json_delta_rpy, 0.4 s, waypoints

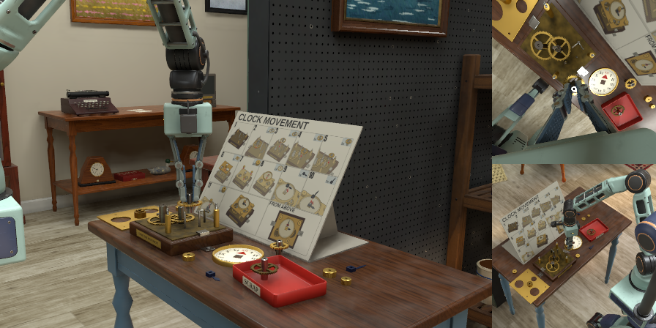R 461 99 130, 1 -1 -100, 90 -43 1, 12. Base. Camera -32 -847 395, 55 81 -19, 83 -56 1

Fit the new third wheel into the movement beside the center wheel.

{"arm": {"position": {"x": 13.2, "y": 49.3, "z": 2.5}, "rotation": {"roll": 0.2, "pitch": -0.1, "yaw": 0.0}, "grip": 0.06}, "base": {"forward": -0.1, "left": -0.1, "turn_left": 0.0}}
